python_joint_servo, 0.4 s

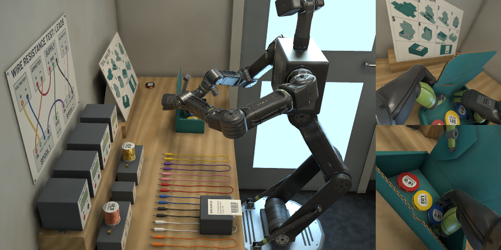R joints 27 33 -39 116 19 -85 32, 471 -156 18, 3 -10 -99, 98 22 1, 48, tips 14 14 124, 21 77 125, 3 78 126, -13 71 122, -28 73 109. L joints 75 30 -86 86 90 -26 50, 552 -53 138, -22 -76 -62, -96 27 0, 4, tips 15 -24 124, 18 -44 123, 4 -43 124, -12 -47 122, -27 -85 109. Torso joints 451. Base. Camera 449 1630 1051, 2 -85 -53, -100 -2 0
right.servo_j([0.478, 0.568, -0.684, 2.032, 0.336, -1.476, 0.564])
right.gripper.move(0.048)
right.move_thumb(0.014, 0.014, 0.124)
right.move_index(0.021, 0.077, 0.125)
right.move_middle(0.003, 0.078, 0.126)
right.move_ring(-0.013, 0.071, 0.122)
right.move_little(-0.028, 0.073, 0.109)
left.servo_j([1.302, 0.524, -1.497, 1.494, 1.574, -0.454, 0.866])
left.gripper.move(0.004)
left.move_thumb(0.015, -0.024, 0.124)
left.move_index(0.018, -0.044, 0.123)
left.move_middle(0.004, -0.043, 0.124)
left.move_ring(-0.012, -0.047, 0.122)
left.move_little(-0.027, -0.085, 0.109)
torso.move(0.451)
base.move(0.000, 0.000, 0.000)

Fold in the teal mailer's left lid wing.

right.servo_j([0.467, 0.567, -0.694, 2.012, 0.334, -1.463, 0.559])
right.gripper.move(0.033)
right.move_thumb(0.016, 0.047, 0.116)
right.move_index(0.021, 0.060, 0.122)
right.move_middle(0.004, 0.065, 0.122)
left.servo_j([1.290, 0.533, -1.488, 1.501, 1.598, -0.460, 0.828])
left.gripper.move(0.026)
left.move_thumb(0.015, -0.012, 0.124)
left.move_index(0.016, -0.064, 0.124)
left.move_middle(0.004, -0.062, 0.124)
left.move_ring(-0.012, -0.064, 0.122)
left.move_little(-0.027, -0.094, 0.107)
